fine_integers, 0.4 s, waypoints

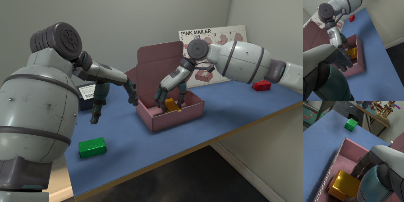R 856 -62 47, -1 0 -100, 16 99 0, 47, tips 22 23 153, 30 90 155, 6 91 155. L 765 208 176, 1 -1 -100, -24 97 -1, 119, tips 21 14 152, 29 -130 153, 6 -130 154. Base. Camera 252 357 541, 74 -40 -54, -47 -88 0
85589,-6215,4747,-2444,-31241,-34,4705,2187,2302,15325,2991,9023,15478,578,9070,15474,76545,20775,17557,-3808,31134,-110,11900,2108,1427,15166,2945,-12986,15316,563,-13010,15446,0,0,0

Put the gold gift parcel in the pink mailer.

85530,-6352,4125,-2458,-31254,-24,3746,2187,2701,15325,2991,8823,15478,578,8970,15473,76522,20770,17567,-3807,31136,-111,11884,2182,1358,15264,2946,-13018,15399,567,-13027,15444,18,10,1
